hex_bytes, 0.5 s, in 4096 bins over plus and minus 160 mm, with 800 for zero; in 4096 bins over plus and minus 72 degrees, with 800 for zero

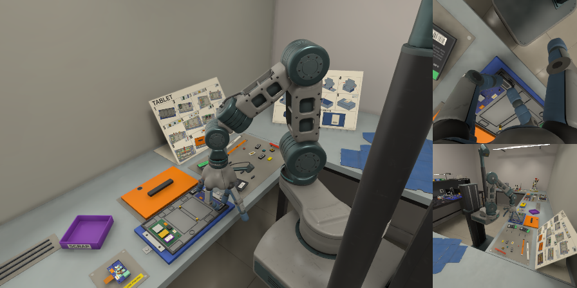R -13 610 634, 0 100 0, -68 0 -74, 16, tips 0 -18 157, 102 0 154, 0 18 157, -103 0 153. Base. Camera 1473, -2 52 86, 100 4 0

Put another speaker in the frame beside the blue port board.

801800838800800800FDF800800800800800800800800800800800800800800800
